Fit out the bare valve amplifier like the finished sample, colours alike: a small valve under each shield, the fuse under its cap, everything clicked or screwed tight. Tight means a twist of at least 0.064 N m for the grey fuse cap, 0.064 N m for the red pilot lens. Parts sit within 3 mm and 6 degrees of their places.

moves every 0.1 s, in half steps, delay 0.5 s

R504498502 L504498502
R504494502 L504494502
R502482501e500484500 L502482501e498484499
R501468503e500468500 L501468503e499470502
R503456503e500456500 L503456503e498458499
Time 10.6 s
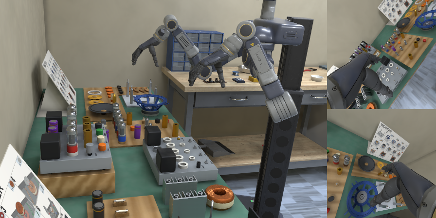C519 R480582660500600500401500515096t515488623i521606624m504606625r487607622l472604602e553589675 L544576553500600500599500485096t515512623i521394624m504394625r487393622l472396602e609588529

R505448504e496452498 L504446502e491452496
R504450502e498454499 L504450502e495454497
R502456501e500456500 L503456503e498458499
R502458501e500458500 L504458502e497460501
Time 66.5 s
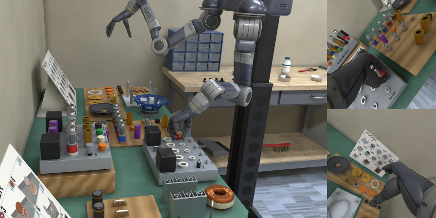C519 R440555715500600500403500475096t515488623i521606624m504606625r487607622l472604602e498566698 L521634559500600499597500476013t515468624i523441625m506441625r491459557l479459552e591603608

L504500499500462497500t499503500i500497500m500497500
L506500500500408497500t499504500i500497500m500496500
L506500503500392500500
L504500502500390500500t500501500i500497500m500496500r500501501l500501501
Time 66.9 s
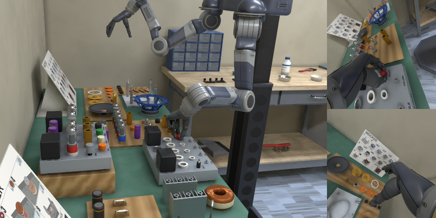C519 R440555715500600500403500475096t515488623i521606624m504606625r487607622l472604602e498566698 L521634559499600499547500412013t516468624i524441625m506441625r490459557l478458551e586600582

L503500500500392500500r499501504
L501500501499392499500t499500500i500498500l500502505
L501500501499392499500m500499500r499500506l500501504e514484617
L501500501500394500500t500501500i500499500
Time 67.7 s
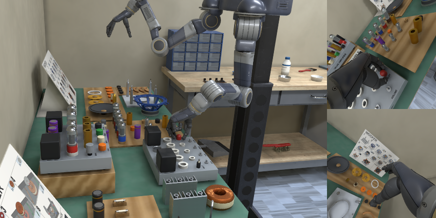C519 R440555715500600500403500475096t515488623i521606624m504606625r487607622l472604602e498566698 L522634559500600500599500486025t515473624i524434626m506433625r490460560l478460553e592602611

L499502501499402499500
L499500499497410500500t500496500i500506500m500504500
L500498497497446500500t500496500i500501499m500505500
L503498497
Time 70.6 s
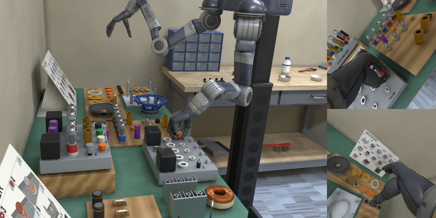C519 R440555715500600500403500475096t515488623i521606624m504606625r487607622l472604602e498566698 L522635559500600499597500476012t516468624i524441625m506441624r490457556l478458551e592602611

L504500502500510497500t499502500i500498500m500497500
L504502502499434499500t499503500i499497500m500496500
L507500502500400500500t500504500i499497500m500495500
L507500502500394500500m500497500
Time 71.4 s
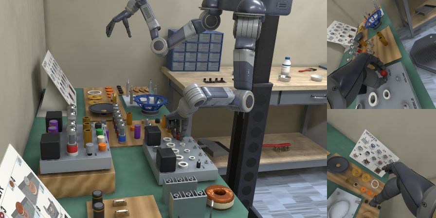C519 R440555715500600500403500475096t515488623i521606624m504606625r487607622l472604602e498566698 L521635559500600500554500416019t516471624i524437626m506437625r490457556l478458551e586600582

L501500501500398500500r500502504l500500502
L501500501499396499500t500496500i500506500m501505500r500501505l501501504
L503500503499400499500e502478568
L500500500497410500500t500496501i500506500m500505500
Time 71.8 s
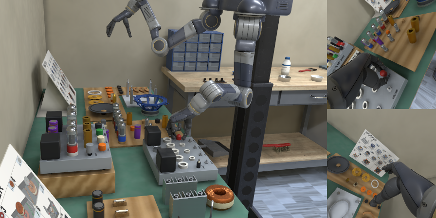C519 R440555715500600500403500475096t515488623i521606624m504606625r487607622l472604602e498566698 L522635559501600500598500481024t516473624i524434626m506434625r490459559l478460554e591603606

L499498499499442501500t500496500i500501499m500506499l500500501
Lt500496500m500501500
L503500500t501493498i499505499m500503499
Lt502485495i499509498m499506497r500500498l500499498
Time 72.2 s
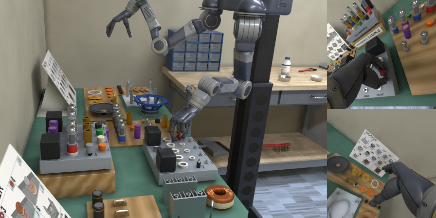C519 R440555716500600500403500475096t515488623i521606624m504606625r487607622l472604602e498566698 L522635559501600501582499557021t515472624i524436626m506436626r490460565l479461558e594598627

L503500500499504499500t502482494i499510497m499508496r500500497l501500497
L503502500499536499500t501486496i499508498m499507497l501499497
L501500499500572500500t501486496i498508498r500500497l501499498
L501500499503588500500t501486495i498509497m500507497r500500497l500500498e503520446
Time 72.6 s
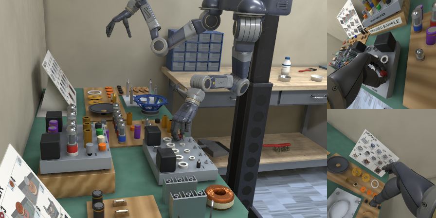C519 R440556716500600500403500475096t515488623i521606624m504606625r487607622l472604602e498566698 L522634559500600500558500581016t515470625i524438625m507439626r490460566l479461559e592595634

L501500499501592501500t502483495i498510497m500508497l500500498
L501500499500594500500t502481493i498511496m500509496r500500497l500500498
L503500500500594500500t501480493l500499498
L503500500501594501500i498511496r500499497l500499498
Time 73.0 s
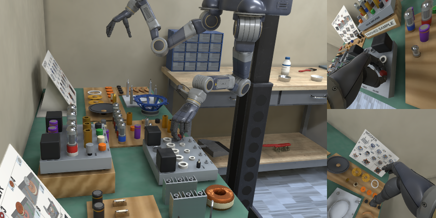C519 R440556716500600500403500475096t515488623i521606624m504606625r487607622l472604602e498566698 L522635559501600500573500569013t515468624i524440626m506440625r490460563l479460556e594596633

L503500500500590500500m500508497l500499498
L503498500500558500500
Lr499499499l500499499
L503500500500504500500
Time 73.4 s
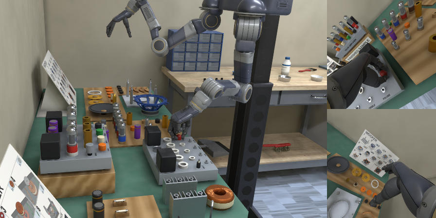C519 R440555716500600500403500475096t515488623i521606624m504606625r487607622l472604602e498566698 L522635559501600500600499506012t516468624i524440626m506441625r491460559l479460554e593600619

hold
Lt498481493i498512496r500498499
L503498500501504499500
L501500501501542499500
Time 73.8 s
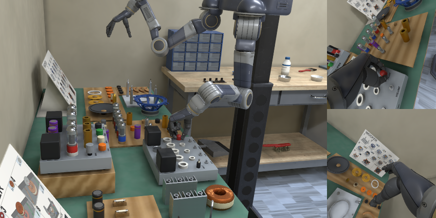C519 R440555715500600500403500475096t515488623i521606624m504606625r487607622l472604602e498566698 L521635559500600500589500455012t517468624i524440626m506441625r491459557l478459552e590603602

L501500501500586500500
L503500500500606500500e477482388
L503500500500604500500
L504498502500566500500t494481493i498513495m501505497
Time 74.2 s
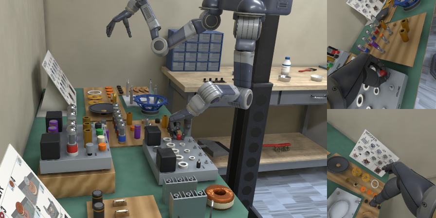C519 R440555716500600500403500475096t515488623i521606624m504606625r487607622l472604602e498566698 L522635559500600500589500454012t517467624i524440626m506441625r490458556l478458551e590603601

L506498503500524500500t490482494
hold
hold
L508498503501500499500t495485495i497512496m500503499
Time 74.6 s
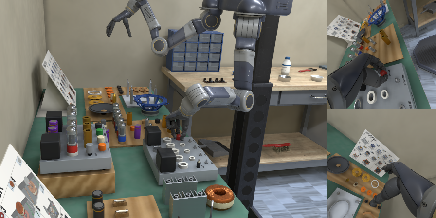C519 R440555715500600500403500475096t515488623i521606624m504606625r487607622l472604602e498566698 L521635559500600500545500411011t521467624i524439626m505442625r490457556l478458551e586601585

Lt498494499i499505499m500501500
Lt500501500i500499500m500499500
Lt500502500i501498500m500498500
Lt500503500i500497500m501496500
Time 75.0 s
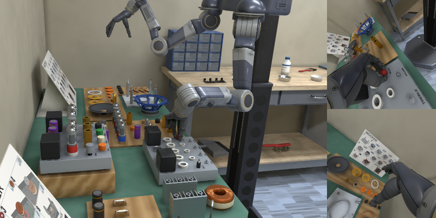C519 R440555715500600500403500475096t515488623i521606624m504606625r487607622l472604602e498566698 L521635559499600500526500404011t518467624i525438626m506443624r490457556l478458551e584598577

Lt500504500i500496500m501495500
Lt499505500i499495500m501492500r500501502l500500502
Lt498503500i499497499m500492500r500502506l501502505
Li499499499r500501504l500501503
Lt498500499i500501499m500499500r500503504l501502505
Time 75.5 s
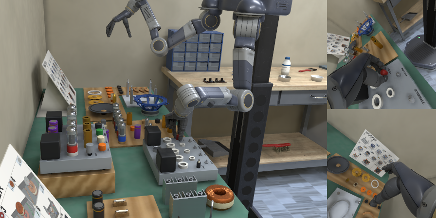C519 R440555715500600500403500475096t515488623i521606624m504606625r487607622l472604602e498566698 L521635559499600500526500403014t518469625i525436626m505443625r490457556l478458551e583598577

L501498501500494500500t499500500i500501500r500502504l500501504
L501498501500458500500t499500500l501501503
L501500501499416501500t499497500i500503500m500502500r500499504l500500502
L503500503499396501500t499495500i500505500m500504500r500499502
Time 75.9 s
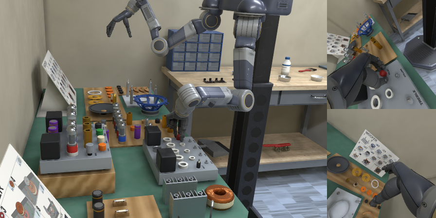C519 R440555715500600500403500475096t515488623i521606624m504606625r487607622l472604602e498566698 L522635559500600500526500403026t517473625i524432626m506433625r490458558l478459553e584598577

L504498502500396500500i500505500m500504500
L503498500500432500500t500496500i500505500m500504500
Lt500496500i500506500m500504500
Lt501500500i500506500m500504500
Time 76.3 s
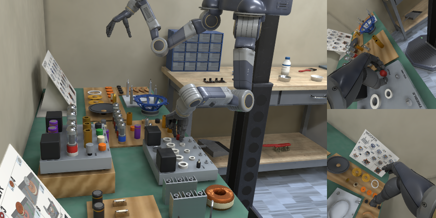C519 R440555715500600500403500475096t515488623i521606624m504606625r487607622l472604602e498566698 L521635559500600501539500408026t516474624i524433625m506432625r490461564l479461558e585599580

Lt501497499i499502499m500501500
L501500499500500500500t501487496i498505498m500504498r500500498l500500499
Lt502478492i498508496m500507496r500500497l501500497
L501498499500504500500t502476491i498511496m499509496
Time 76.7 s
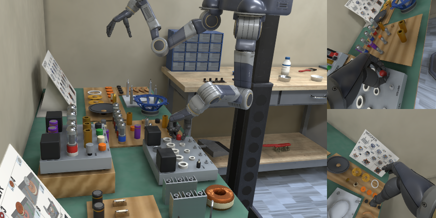C519 R440555716500600500403500475096t515488623i521606624m504606625r487607622l472604602e498566698 L522635559500600500589500454017t515469625i524438626m506436625r490460566l478460559e590603601

L500498500500524500500r500500497
L500498500500550500500t502481494m500508497r500500497l500500498
L500498500500562500500t502479493l500500498
L501498501500564500500t500478492i498512496r500500497l500500498
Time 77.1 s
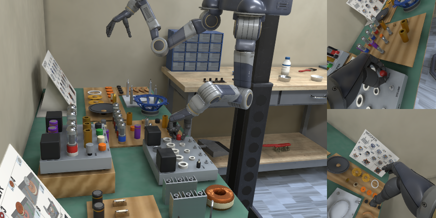C519 R440555715500600500403500475096t515488623i521606624m504606625r487607622l472604602e498566698 L522635559500600500589500455015t515469624i524440626m506438625r490460565l478460559e590603601

L503500503500564500500i498513495l500499498
L503500503500564500500t495479492i498514495r500499497l500499498e483484434
L506498503500564500500
L506498503501562499500t490479492m500504498l500499498
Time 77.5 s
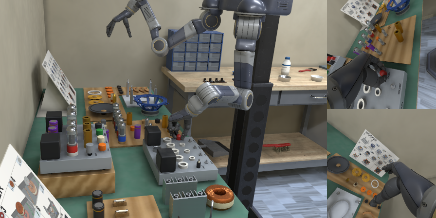C519 R440555715500600500403500475096t515488623i521606624m504606625r487607622l472604602e498566698 L522635559500600500579500439012t516467624i524440625m506440624r490460562l479460556e589602595

L507498505501542499500t487481492r499499499
hold
Li497516494m501502499r499499499
hold
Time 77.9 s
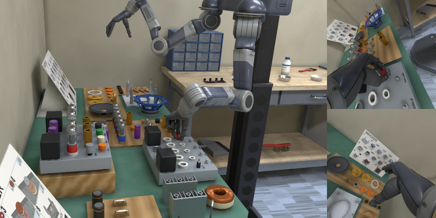C519 R440556715500600500403500475096t515488623i521606624m504606625r487607622l472604602e498566698 L521635559500600499541500409010t523466624i524439626m506442624r490460559l479460553e585600581

Lt493484494i497513496m501501499r500499499
L507500505500502497500t497494498i499505498
L508500503500504497500t500501500i500499500m500499500r500500501
Lt500502500i501498500m500498500r500501501
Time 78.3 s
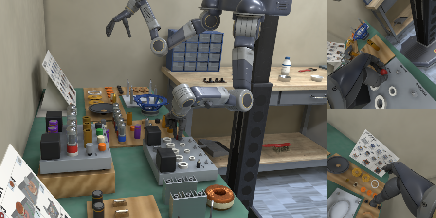C519 R440556715500600500403500475096t515488623i521606624m504606625r487607622l472604602e498566698 L521635559499600500513500401010t520466624i525438626m505443624r490459557l478459552e582597574

L508498503501498499500t500503500i500497500m500496500
L504478504500496500500t500503500i500496500m500495501
L496454504500494500500t498505500i499496500m500493501r500500503l500501503
L473438511500484500500t497503500i499498499m501493501r500500504e494486470
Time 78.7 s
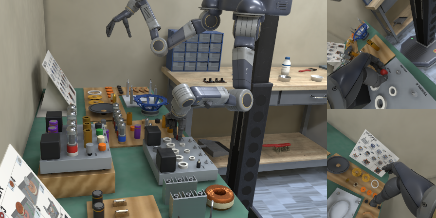C519 R440555715500600500403500475096t515488623i521606624m504606625r487607622l472604602e498566698 L521635559500600500512500401012t519467624i524437626m505444623r490458556l478458551e582597574

L448434517500474500500t497503500r500501503e494478454
L435446521500468500500t498506500i500496500m501493501r500502504l501502503e485480465
L429462526500464500500l501502503
L428478528500464500500t499504500r500500502l501501503
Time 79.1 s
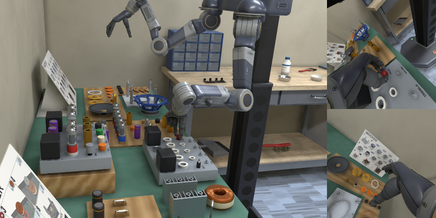C519 R440555715500600500403500475096t515488623i521606624m504606625r487607622l472604602e498566698 L521631559500600500513500401020t519471624i525433626m505439624r490459557l478459552e582597573

L427488526501464501500i500499500r500500502
L427492526500462503500l500500502
L427494526499462501500r500500502
L427496523499462501500
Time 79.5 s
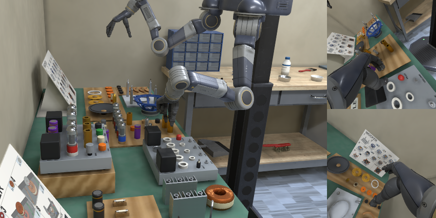C519 R440555715500600500403500475096t515488623i521606624m504606625r487607622l472604602e498566698 L509619563500600500532500405031t516476624i524430625m506430625r490461562l478461556e580593566

L427496523500462503500r500499501
L427496526500462503500
L427496526499462501500
L427496523499462501500
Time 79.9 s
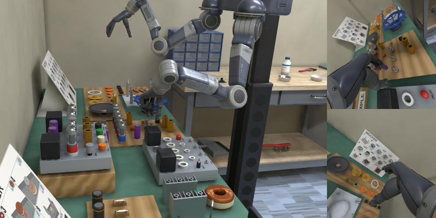C519 R440555715500600500403500475096t515488623i521606624m504606625r487607622l472604602e498566698 L492616569501600500557500418036t515479624i524428626m506428626r490461565l479461558e573592567

L427498523500462500500
L427496523500464500500
L428496525499464501500
L429504524499464501500
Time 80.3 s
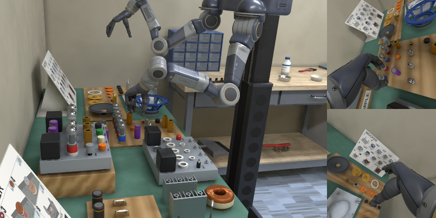C519 R440555715500600500403500475096t515488623i521606624m504606625r487607622l472604602e498566698 L476615575500600500578500438036t515479624i524428626m506428626r490460566l479461559e566591568

L435514521499466501500e457480512
L447526516499472501500
L460538512499478501500
L474550507499484501500
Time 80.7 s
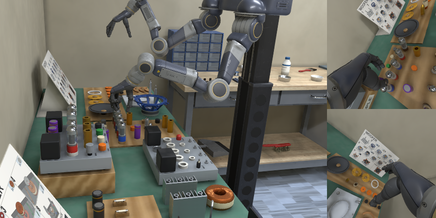C519 R440555715500600500403500475096t515488623i521606624m504606625r487607622l472604602e498566698 L459615580501600501592499462036t515479624i524428626m506428626r490460566l479461559e556588570

L487558504499492501500
L497562503499496501500
L503560500
L504552499
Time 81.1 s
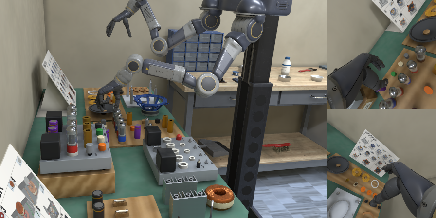C519 R440555716500600500403500475096t515488623i521606624m504606625r487607622l472604602e498566698 L445619585501600501599499484036t515479624i524428626m506428626r490460566l479461559e547583572

L501542499
L503526500
hold
hold
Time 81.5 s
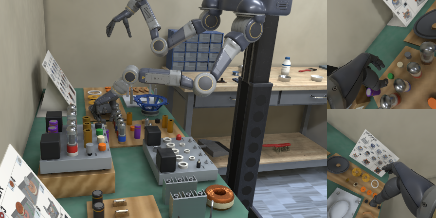C519 R440555716500600500403500475096t515488623i521606624m504606625r487607622l472604602e498566698 L442632586501600500600499490036t515479624i524428626m506428626r490460566l479461559e545584576

hold
hold
hold
hold
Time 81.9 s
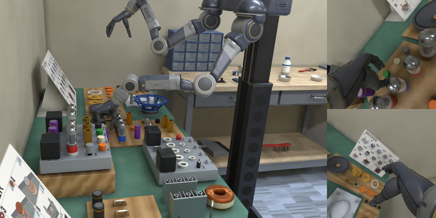C519 R440555715500600500403500475096t515488623i521606624m504606625r487607622l472604602e498566698 L442639586500600500600500490036t515479624i524428626m506428626r490460566l479461559e545585578

L503496500
hold
hold
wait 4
L500508500
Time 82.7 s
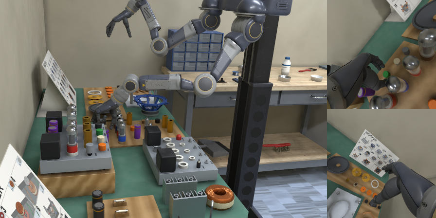C519 R440555715500600500403500475096t515488623i521606624m504606625r487607622l472604602e498566698 L442639586500600500600500490036t515479624i524428626m506428626r490460566l479461559e546585578

L500518500t500496500i500505500m500505500
L503526500t500495500i500506500m500506500
L503526500i500506500m500506500
L503516500t500496500i500506500m500506500
L503504500t500496500i500506500m500506500
Li500506500m500506500
Lt499496500i500507500m500506500
Lt500497499i499503499m500502499
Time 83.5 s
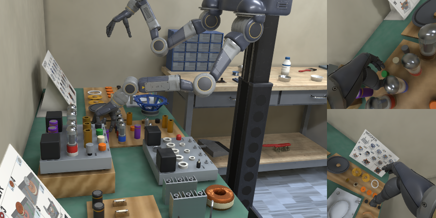C519 R440555715500600500403500475096t515488623i521606624m504606625r487607622l472604602e498566698 L442643586500600500600500490029t515476624i524432626m506432626r490460566l479461559e545585579

Lt501490497i499504498m500504497r500500498l500499499
L503496500t502483495i498506497m500506496r500500497l501500497
L503474500t502482495i498508497m500507497r500500497l501499497
L504448499i498509497m499508497r500500497
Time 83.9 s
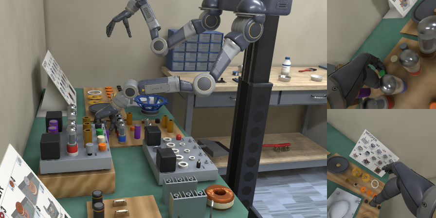C519 R440555716500600500403500475096t515488623i521606624m504606625r487607622l472604602e498566698 L442645586500600500600500490019t516472624i524438626m506438626r490460566l479461559e545585579

L507424496r500500497l501499498
L514408495r500500497l500500498e505492479
L530404486500496500500m500507497r500500497l500500498
L549412477500494500500
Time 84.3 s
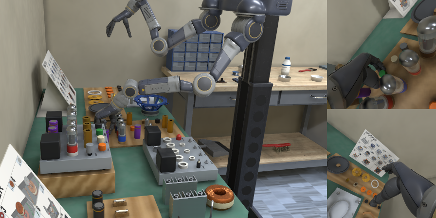C519 R440555715500600500403500475096t515488623i521606624m504606625r487607622l472604602e498566698 L442645586500600500600500490016t515471624i524440626m506440625r490460564l479461558e545585579

L569434469501494499500t501483495r500499497l500499498
L584454462501492499500
L593474456501490499500
L597488455500490500500r500499499l500499499
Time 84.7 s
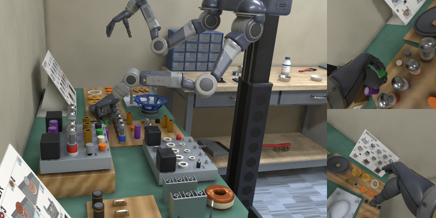C519 R440555716500600500403500475096t515488623i521606624m504606625r487607622l472604602e498566698 L443630585500600500600500490016t516471624i523440626m505441625r490460561l479460555e547585576

L597496455500490500500
L597498455500490497500
L597500455500490497500r499499499
L597500455500492497500
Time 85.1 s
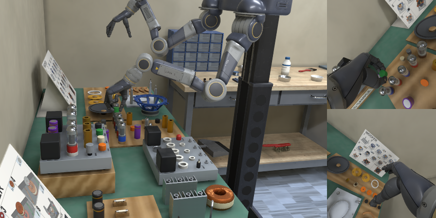C519 R440556715500600500403500475096t515488623i521606624m504606625r487607622l472604602e498566698 L457615579500600500600500496016t516471624i523440626m506441625r490459558l479459552e556589573

L597500455500492500500
L597500455500490500500
L598500457500490497500
L597498455500490497500
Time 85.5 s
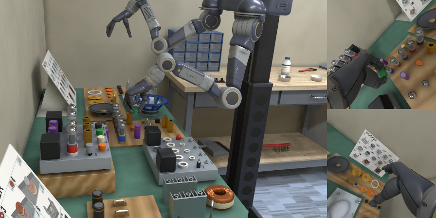C519 R440555715500600500403500475096t515488623i521606624m504606625r487607622l472604602e498566698 L478613569499600500600501504016t516471624i523440626m506441625r490458557l478458552e572597578

L597500455500490500500
L594504455500490500500
L582512463500492497500
L569518469500494497500
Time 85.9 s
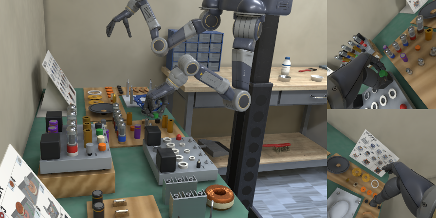C519 R440555715500600500403500475096t515488623i521606624m504606625r487607622l472604602e498566698 L499612559499600500599501511016t516471624i523440626m506441625r490458556l478458551e584601589

L557524473500494500500
L548532478500496500500
L539544483499496499500
L529550487
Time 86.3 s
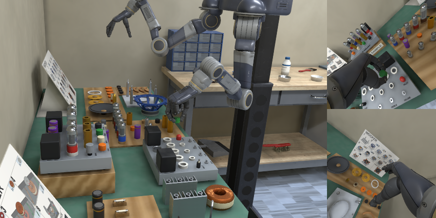C519 R440555715500600500403500475096t515488623i521606624m504606625r487607622l472604602e498566698 L520612549499600500598501519016t516471624i523440626m506441625r490458556l478458551e589603599

L517548492500498500500
L509540498
L504522499
L503506500
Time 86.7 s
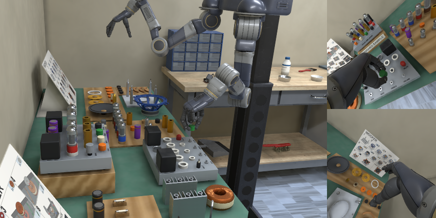C519 R440555715500600500403500475096t515488623i521606624m504606625r487607622l472604602e498566698 L533618543500600500597500523016t516471624i523440626m506441625r490458556l478458551e590603606

hold
Lt500483495m500506498r500499499l500500499
hold
hold
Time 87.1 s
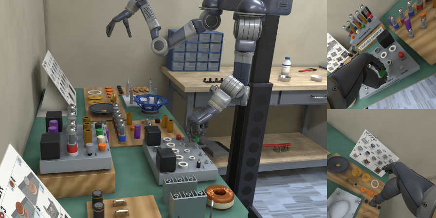C519 R440555715500600500403500475096t515488623i521606624m504606625r487607622l472604602e498566698 L537628541500600500597500525016t515471624i523440626m506441625r490458556l478458551e590602611

hold
hold
L500502500503500503500t502480494i499511496m500509496
L499506499505500506500t502480493
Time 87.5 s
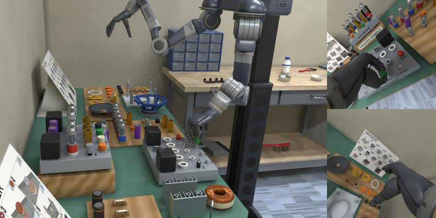C519 R440555715500600500403500475096t515488623i521606624m504606625r487607622l472604602e498566698 L537629541500600500597500525016t515471624i523440626m506440625r490458556l478458551e590602611

L501510499
L501516501t502480493
L501518501
L503516500t502485496i498508498m499507497
